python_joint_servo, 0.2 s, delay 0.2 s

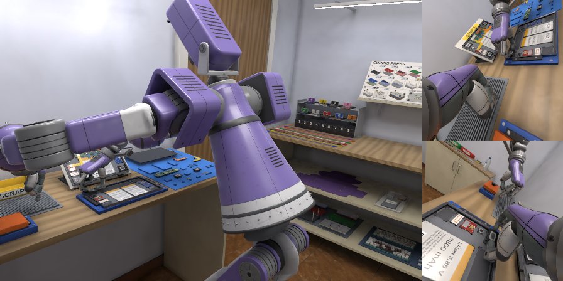R joints 93 -3 -88 60 96 -42 -39, 481 231 822, -2 16 -99, 2 99 16, 17, tips 17 24 107, 18 68 108, 7 44 67, -10 41 60. L joints 58 81 -44 89 111 -51 -53, 462 417 861, -1 1 -100, -71 71 2, 0, tips 21 -44 80, 18 -45 124, 7 -43 74, -10 -40 66. Torso joints 414. Base. Camera -536 728 1316, 64 -72 -25, -74 -67 5
right.servo_j([1.631, -0.054, -1.528, 1.045, 1.679, -0.732, -0.686])
right.gripper.move(0.017)
right.move_thumb(0.017, 0.024, 0.107)
right.move_index(0.018, 0.068, 0.108)
right.move_middle(0.007, 0.044, 0.067)
right.move_ring(-0.010, 0.041, 0.060)
left.servo_j([1.004, 1.419, -0.767, 1.561, 1.941, -0.889, -0.919])
left.gripper.move(0.000)
left.move_thumb(0.021, -0.044, 0.080)
left.move_index(0.018, -0.045, 0.124)
left.move_middle(0.007, -0.043, 0.074)
left.move_ring(-0.010, -0.040, 0.066)
torso.move(0.414)
base.move(0.000, 0.000, 0.000)

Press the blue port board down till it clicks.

right.servo_j([1.611, -0.049, -1.513, 1.036, 1.694, -0.729, -0.720])
right.gripper.move(0.013)
right.move_thumb(0.017, 0.027, 0.105)
right.move_index(0.018, 0.065, 0.107)
left.move_thumb(0.022, -0.044, 0.080)
left.move_index(0.017, -0.047, 0.124)
left.move_ring(-0.009, -0.041, 0.066)
